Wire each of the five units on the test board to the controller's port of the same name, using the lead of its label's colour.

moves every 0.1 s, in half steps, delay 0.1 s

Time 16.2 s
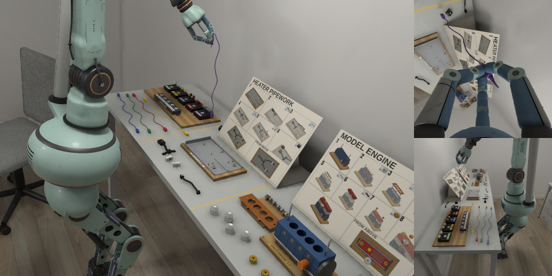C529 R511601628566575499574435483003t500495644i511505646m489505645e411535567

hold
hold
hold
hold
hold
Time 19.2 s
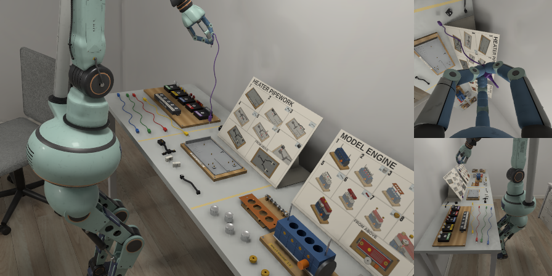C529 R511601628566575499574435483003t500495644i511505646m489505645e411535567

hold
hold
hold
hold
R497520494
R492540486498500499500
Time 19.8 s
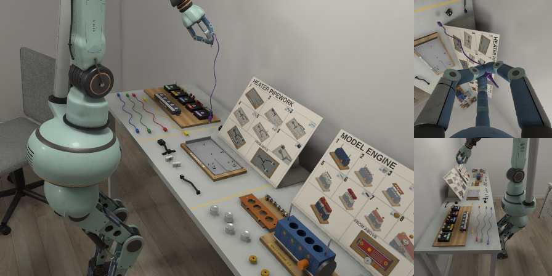C529 R511601628566575499574435483003t500495644i511505646m489505645e411535567

R487546486
R485546489
R481542496
R475538504498498499500
R468534516
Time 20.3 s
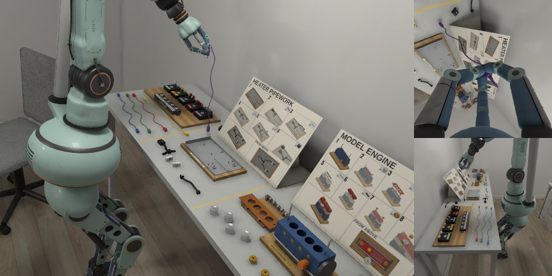C529 R507614626566575499574435483003t500495644i511505646m489505645e411535566

R463532525
R458534529498500499500
R451538534494498499500
R446538543494496499500
R442544550495496497500
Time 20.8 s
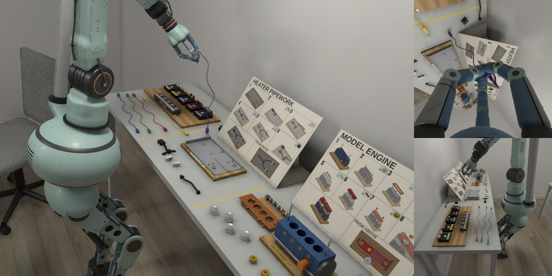C529 R497622633567574497573433486003t500495644i511505646m489505645e415535568

R442552557493496496500
R443560564492496498500
R451568571491496500500
R460574574491494500500
R472576578491494500500
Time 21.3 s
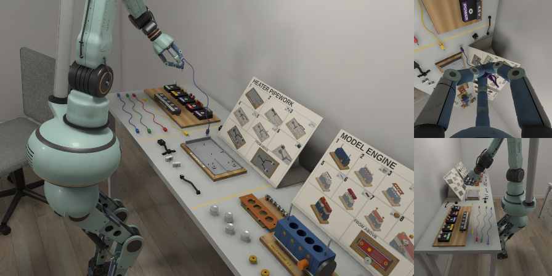C529 R480640651569572494572430495003t500495644i511505646m489505645e424540593

R479578578491494500500
R484586569493494501500
R487594559493494501500
R492600543493494501500
R493602528495496502500
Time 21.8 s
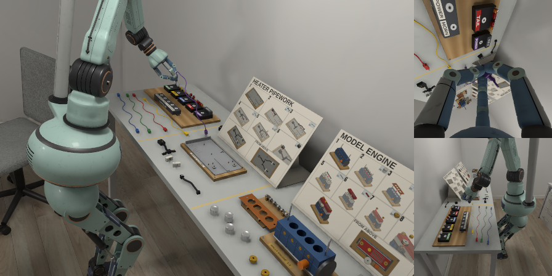C529 R475664670570571491571430504003t500495644i511505646m489505645e428554622

R492596518
R490580513499498502500
R493544508
hold
R501500498
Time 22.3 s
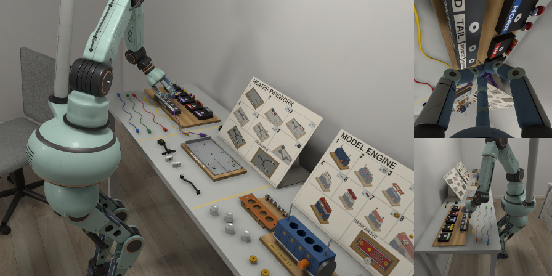C529 R473684674570571490572431507003t500495644i511505646m489505645e429565634

hold
hold
hold
hold
hold
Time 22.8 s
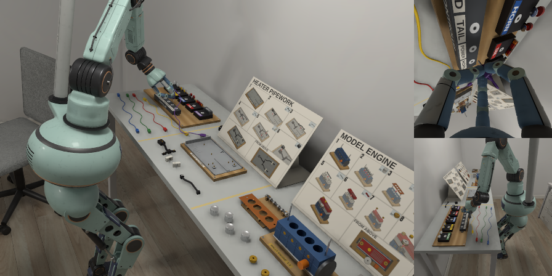C529 R473684674569571490572431507003t500495644i511505646m489505645e429565634

hold
hold
hold
hold
hold
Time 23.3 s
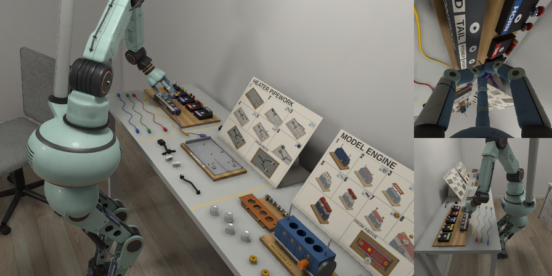C529 R473684674569571490572431507003t500495644i511505646m489505645e429565634

hold
hold
hold
hold
hold
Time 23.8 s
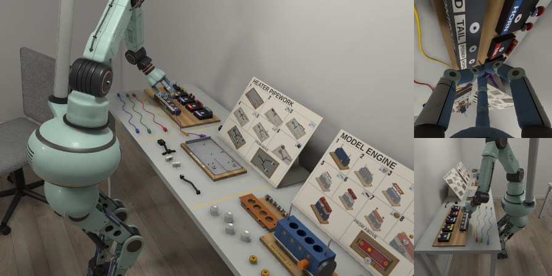C529 R473684674569571490572431507003t500495644i511505646m489505645e429565634

hold
hold
hold
R497506505502500501500
R494512510
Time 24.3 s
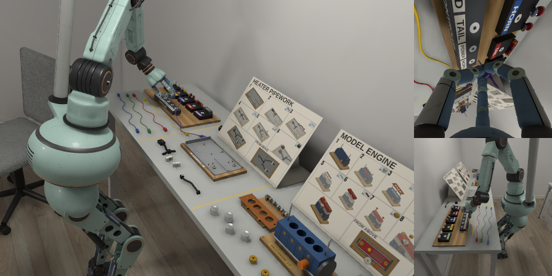C529 R473684674569571491572431507003t500495644i511505646m489505645e429565635

R494514510501500503500
R494514510
R497512505501500503500
R499512502
R500512500
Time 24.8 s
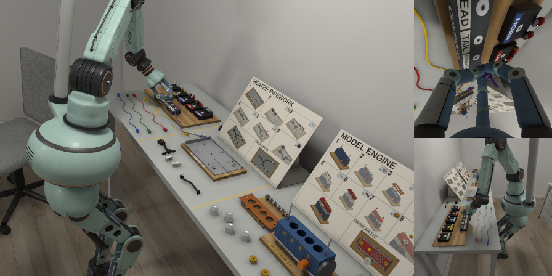C529 R472687676568573491573432506003t500495644i511505646m489505645e429567637

R500510500
R500510500
R500510500
hold
hold
